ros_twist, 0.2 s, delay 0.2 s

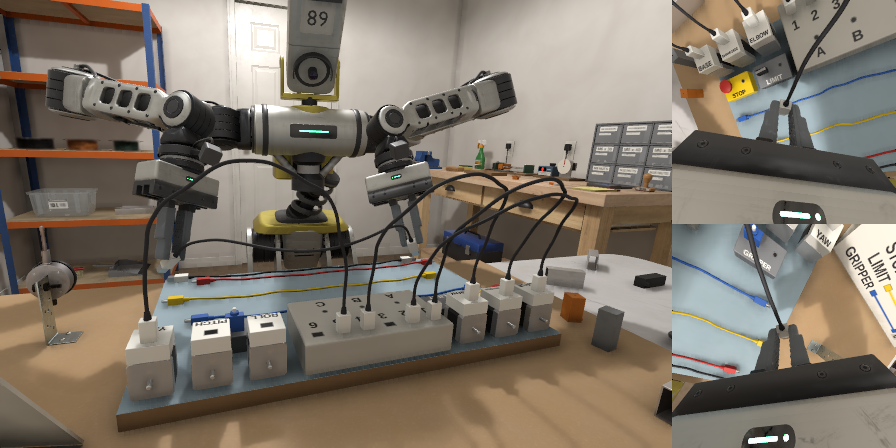R 469 -276 124, 34 -12 -93, 67 -66 33, 15. L 463 108 129, 41 12 -91, -45 -84 -31, 15. Base. Camera 1002 -168 285, -94 25 -22, 25 97 3

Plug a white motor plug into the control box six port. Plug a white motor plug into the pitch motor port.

right_twist: {linear: {x: 0.070, y: -0.001, z: 0.020}, angular: {x: 0.38, y: -0.31, z: -0.35}}
right_gripper: {position: 0.000}
left_twist: {linear: {x: 0.091, y: -0.069, z: 0.017}, angular: {x: -0.37, y: -0.43, z: 0.40}}
left_gripper: {position: 0.000}
cmd_vel: {linear: {x: 0.000, y: 0.000}, angular: {z: 0.00}}
